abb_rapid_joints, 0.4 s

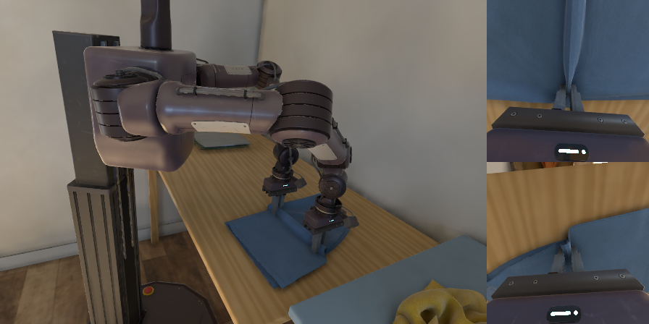R joints 97 11 -123 79 -60 12 39, 522 -59 18, 1 0 -100, -86 -51 -1, 11. L joints 97 31 -120 108 -63 -2 -75, 415 119 17, 0 0 -100, -87 -50 0, 7. Torso joints 679. Base. Camera 289 -703 528, 0 92 -39, 100 4 9
T_ROB_R: MoveAbsJ [97.1,11.3,-123.0,79.1,-59.7,12.1,38.8], vmax, fine, tool0;
T_ROB_R: g_MoveTo 11.1;
T_ROB_L: MoveAbsJ [96.6,30.6,-119.6,107.9,-63.1,-2.3,-74.7], vmax, fine, tool0;
T_ROB_L: g_MoveTo 7.4;
Set_torso [679.0];
Set_base [0.0,0.0,0.0];

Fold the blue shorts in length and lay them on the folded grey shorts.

T_ROB_R: MoveAbsJ [98.1,11.7,-122.5,80.1,-60.8,12.5,39.1], vmax, fine, tool0;
T_ROB_R: g_MoveTo 5.6;
T_ROB_L: MoveAbsJ [97.7,31.2,-119.0,109.0,-64.1,-1.7,-74.2], vmax, fine, tool0;
T_ROB_L: g_MoveTo 5.6;
Set_base [-0.1,0.0,0.0];
